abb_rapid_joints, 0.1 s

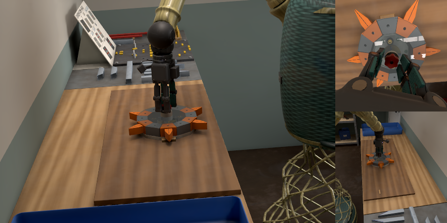R joints 140 2 46 111 -40 -47 84, 587 122 102, 0 1 -100, -29 -96 -1, 43. Torso joints 555. Camera 440 1735 704, 8 -93 -36, -100 -6 -6
MoveAbsJ [140.3,2.2,45.7,111.5,-40.0,-46.8,84.2], vmax, fine, tool0;
g_MoveTo 43.0;
Set_torso [555.2];

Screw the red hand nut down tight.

MoveAbsJ [135.8,6.1,50.6,111.4,-48.0,-51.4,61.7], vmax, fine, tool0;
